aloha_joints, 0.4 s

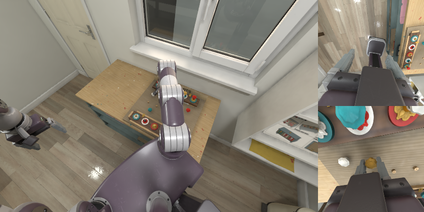R joints 39 72 7 71 1 30 33, 438 -492 68, 1 0 -100, -95 -31 -1, 34. L joints -2 10 8 106 0 56 2, 415 176 412, 0 0 -100, 0 -100 0, 94. Torso joints 819. Base. Head -43 57. Camera -5 -50 901, 39 -36 -84, -68 -73 0
[-0.031, 0.172, 0.142, 1.848, 0.000, 0.979, 0.031, 1.00, 0.679, 1.253, 0.118, 1.241, 0.011, 0.519, 0.568, 0.36, 0.819, 0.000, 0.000, 0.000, -0.745, 1.001]

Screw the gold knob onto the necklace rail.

[-0.032, 0.174, 0.142, 1.847, 0.000, 0.980, 0.032, 1.00, 0.696, 0.937, 0.277, 1.649, 0.021, 0.277, 0.541, 0.28, 0.819, 0.000, 0.000, 0.000, -0.745, 1.000]
